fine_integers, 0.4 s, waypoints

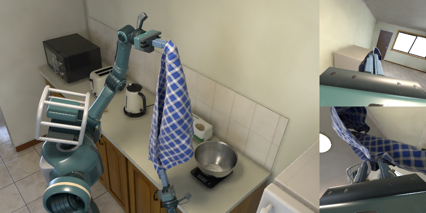R 441 -60 335, -22 68 70, 24 73 -64, 32. L 453 37 903, 75 -66 3, -66 -75 -1, 2. Camera 351 -957 1321, 6 82 -57, 100 -6 2
44091,-6033,33467,-7381,-3072,-1459,3180,45286,3742,90268,17621,-6767,18286,187

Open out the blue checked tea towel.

44083,-6126,33486,-7381,-3069,-1464,0,45269,3707,90307,17657,-6741,18281,0
